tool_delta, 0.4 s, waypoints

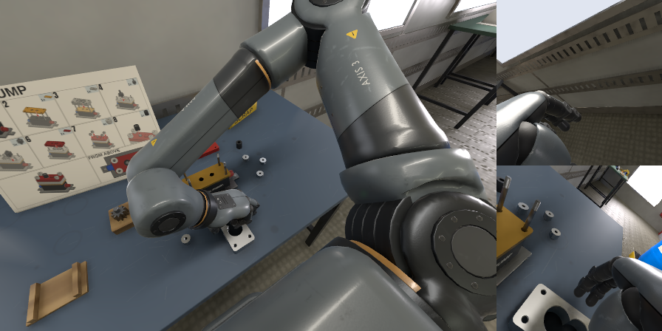R -40 419 202, 0 100 0, 85 0 53, 69, tips 17 4 124, 27 89 125, 6 89 124, -13 40 67. L -620 274 -150, -1 100 0, 97 1 -23, 96, tips 17 13 122, 29 -106 123, 6 -107 125, -18 -107 121. Base. Camera 1285, 0 74 67, 100 0 0

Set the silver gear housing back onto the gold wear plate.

R501500511500500500501t500500500i500500500m500500500r500500500 L500500500 B500500500
